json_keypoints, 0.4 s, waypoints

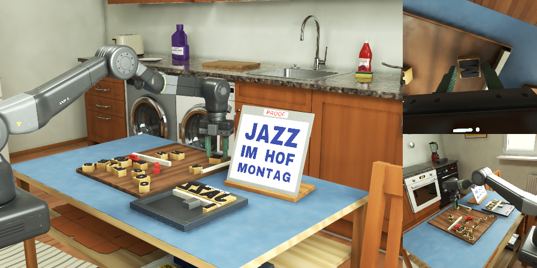R 814 -103 37, 0 0 -100, 37 -93 0, 50. Base. Camera -381 -1232 530, 68 69 -25, 71 -71 -1
{"arm": {"points": [813.2, -102.8, 157.2, 800.5, -70.5, 37.1, 826.6, -135.6, 37.3]}, "base": [0.0, 0.0, 0.000]}

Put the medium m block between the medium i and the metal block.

{"arm": {"points": [813.4, -102.7, 153.1, 800.7, -70.4, 33.0, 826.9, -135.5, 33.3]}, "base": [-0.2, -0.2, 0.000]}
